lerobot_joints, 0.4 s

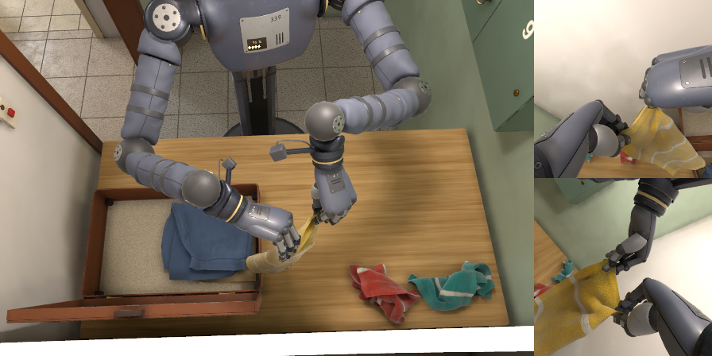R joints 61 31 -35 96 70 -64 -35, 648 -98 540, 55 17 -82, 25 90 36, 0, tips 18 39 124, 21 54 127, 5 53 127, -12 47 122, -28 49 109. L joints 80 12 -56 93 39 -102 73, 603 -12 541, 11 -19 -98, -98 -17 -7, 0, tips 15 -42 124, 22 -55 127, 3 -50 127, -12 -47 121, -28 -49 109. Torso joints 909. Base. Camera 809 -163 1402, -35 7 -94, 26 97 -2
{"right_j1.pos": 61.3, "right_j2.pos": 31.4, "right_j3.pos": -34.7, "right_j4.pos": 95.6, "right_j5.pos": 69.7, "right_j6.pos": -64.4, "right_j7.pos": -35.4, "right_grip.pos": 0, "right_thumb_x.pos": 17.6, "right_thumb_y.pos": 39.0, "right_thumb_z.pos": 124.3, "right_index_x.pos": 21.0, "right_index_y.pos": 54.0, "right_index_z.pos": 126.6, "right_middle_x.pos": 5.0, "right_middle_y.pos": 53.1, "right_middle_z.pos": 126.7, "right_ring_x.pos": -12.5, "right_ring_y.pos": 47.3, "right_ring_z.pos": 121.8, "right_little_x.pos": -27.6, "right_little_y.pos": 49.1, "right_little_z.pos": 108.7, "left_j1.pos": 79.7, "left_j2.pos": 11.5, "left_j3.pos": -56.4, "left_j4.pos": 93.4, "left_j5.pos": 38.9, "left_j6.pos": -102.0, "left_j7.pos": 73.2, "left_grip.pos": 0, "left_thumb_x.pos": 15.0, "left_thumb_y.pos": -41.9, "left_thumb_z.pos": 123.9, "left_index_x.pos": 22.0, "left_index_y.pos": -55.4, "left_index_z.pos": 127.1, "left_middle_x.pos": 2.9, "left_middle_y.pos": -49.8, "left_middle_z.pos": 126.7, "left_ring_x.pos": -12.0, "left_ring_y.pos": -47.3, "left_ring_z.pos": 121.1, "left_little_x.pos": -28.0, "left_little_y.pos": -49.0, "left_little_z.pos": 109.3, "t1.pos": 909.2, "forward.pos": 0.0, "left.pos": 0.0, "turn_left.pos": 0.0}

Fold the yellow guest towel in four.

{"right_j1.pos": 54.2, "right_j2.pos": 18.6, "right_j3.pos": -17.9, "right_j4.pos": 95.4, "right_j5.pos": 58.3, "right_j6.pos": -78.0, "right_j7.pos": -42.3, "right_grip.pos": 0, "right_thumb_x.pos": 21.9, "right_thumb_y.pos": 82.3, "right_thumb_z.pos": 97.2, "right_index_x.pos": 18.6, "right_index_y.pos": 25.6, "right_index_z.pos": 112.1, "right_middle_x.pos": 5.0, "right_middle_y.pos": 37.4, "right_middle_z.pos": 117.7, "right_ring_x.pos": -12.3, "right_ring_y.pos": 46.9, "right_ring_z.pos": 121.1, "right_little_x.pos": -27.6, "right_little_y.pos": 49.1, "right_little_z.pos": 108.7, "left_j1.pos": 79.5, "left_j2.pos": 11.7, "left_j3.pos": -56.4, "left_j4.pos": 93.7, "left_j5.pos": 39.2, "left_j6.pos": -102.1, "left_j7.pos": 73.0, "left_grip.pos": 0, "left_thumb_x.pos": 22.0, "left_thumb_y.pos": -84.5, "left_thumb_z.pos": 96.4, "left_index_x.pos": 18.0, "left_index_y.pos": -23.8, "left_index_z.pos": 111.7, "left_middle_x.pos": 5.7, "left_middle_y.pos": -34.1, "left_middle_z.pos": 117.3, "left_ring_x.pos": -12.0, "left_ring_y.pos": -47.3, "left_ring_z.pos": 121.2, "left_little_x.pos": -28.0, "left_little_y.pos": -48.9, "left_little_z.pos": 109.3, "t1.pos": 909.5, "forward.pos": -0.1, "left.pos": 0.0, "turn_left.pos": 0.0}
